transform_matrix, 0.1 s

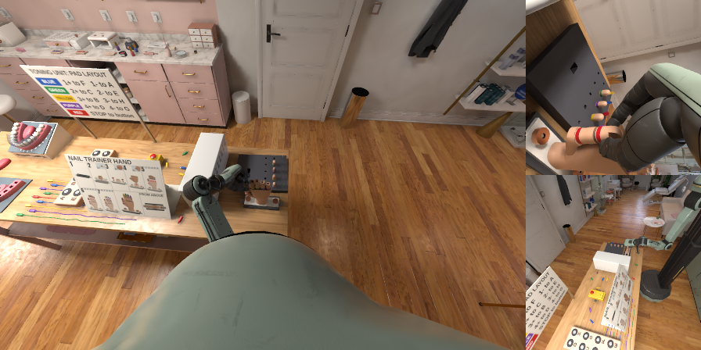R 548 23 1011, -6 -59 -80, 97 -23 10, 4, tips 19 41 148, 21 73 150, 8 54 76, -13 52 68. Base. Head -6 55. Camera 100 -7 1722, 57 -6 -82, -10 -99 0
matrix: 0.240 0.969 -0.058 0.548 0.771 -0.227 -0.594 0.023 -0.589 0.098 -0.802 1.011; gripper: 0.004; thumb: 0.019 0.041 0.148; index: 0.021 0.073 0.150; middle: 0.008 0.054 0.076; ring: -0.013 0.052 0.068
base: 0.000 0.000 0.000
head: -0.104 0.960

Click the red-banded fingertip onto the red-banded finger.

matrix: 0.240 0.969 -0.063 0.548 0.771 -0.230 -0.593 0.022 -0.589 0.094 -0.802 1.001; gripper: 0.000; thumb: 0.026 0.073 0.134; index: 0.028 0.039 0.134
head: -0.106 0.959
